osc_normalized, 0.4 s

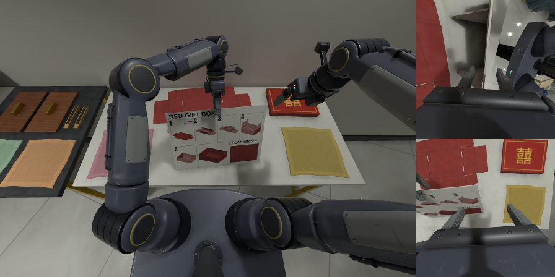R 415 -283 373, 37 4 -93, 10 -99 0, 100. L 471 -37 262, -49 -5 -87, -86 -9 49, 50. Base. Head 0 60. Camera 40 -1 775, 50 0 -87, 0 -100 0

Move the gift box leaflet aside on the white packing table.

[0.000, 0.000, 0.000, 0.000, 0.000, 0.000, -0.82, -0.055, -0.002, -0.098, 0.000, 0.000, 0.000, 0.08, 0.000, 0.000, 0.000, 0.000, 0.000]
